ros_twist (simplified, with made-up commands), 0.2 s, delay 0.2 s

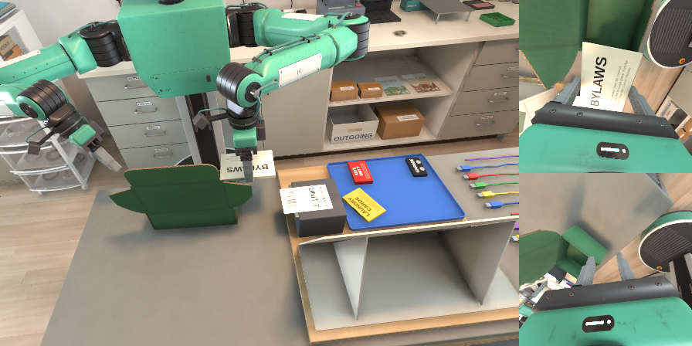R 524 -206 129, 19 42 -89, -73 -54 -41, 41. L 622 139 151, 0 0 -100, -99 12 0, 89. Base. Camera 1164 91 659, -70 9 -71, 18 98 -5

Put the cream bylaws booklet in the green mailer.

right_twist: {linear: {x: 0.001, y: -0.002, z: -0.001}, angular: {x: 0.00, y: 0.00, z: 0.00}}
right_gripper: {position: 0.041}
left_twist: {linear: {x: -0.035, y: -0.233, z: -0.067}, angular: {x: 0.00, y: -0.01, z: -0.02}}
left_gripper: {position: 0.085}
cmd_vel: {linear: {x: 0.000, y: 0.000}, angular: {z: 0.00}}
